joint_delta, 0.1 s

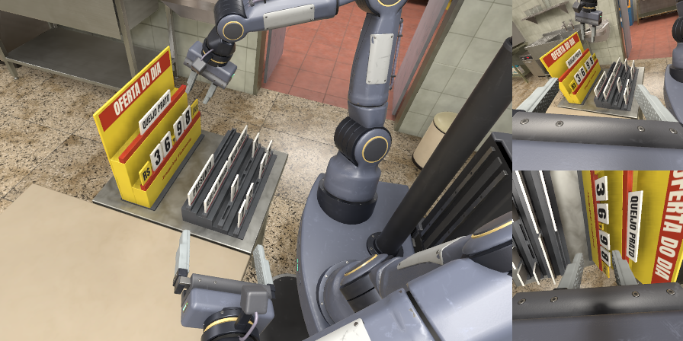R joints -22 9 -13 98 -29 57 119, 489 -239 318, 37 -7 -92, 91 -17 38, 40. L joints 40 -2 3 117 55 93 31, 336 210 367, 25 -95 -19, -92 -16 -37, 110. Torso joints 543. Base. Camera 287 468 829, 3 -68 -73, -99 -13 8

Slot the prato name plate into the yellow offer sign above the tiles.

done
